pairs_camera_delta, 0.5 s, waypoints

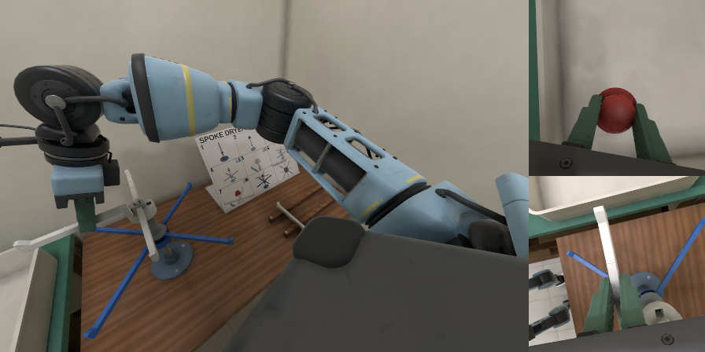R -309 79 308, -29 87 39, -62 -48 62, 9. L -598 364 121, -17 49 86, 92 -23 32, 34. Base. Head -50 38. Camera 1297, 0 -79 -61

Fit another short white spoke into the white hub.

R: position x=-30 y=-7 z=+33 rotation rx=-0.2 ry=-0.5 rz=+0.0 grip=-9 | L: position x=+0 y=+0 z=+0 grip=-12
